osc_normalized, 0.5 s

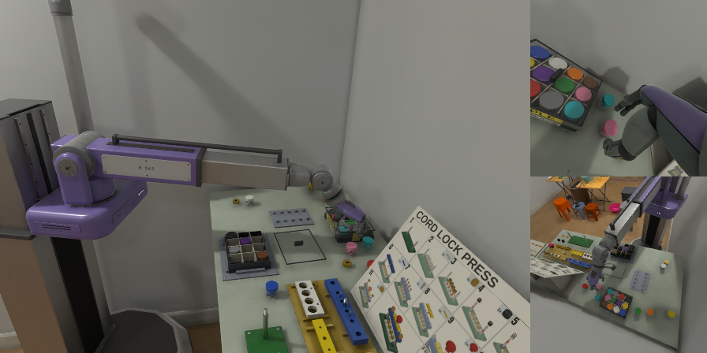R 866 94 878, 0 0 -100, 100 5 0, 53, tips 15 13 122, 24 82 123, 7 82 123, -8 31 78, -18 32 70. Base. Camera 712 -907 1539, -11 90 -43, 99 13 1

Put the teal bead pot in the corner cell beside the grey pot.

[0.377, 0.159, -0.081, 0.012, 0.003, -0.365, -0.15, 0.000, 0.000, 0.000, 0.000, 0.000, 0.000, 0.000, 0.000, 0.000, 0.000, 0.000, 0.000, 0.000, 0.000, 0.000, 0.000, 0.000, 0.000]
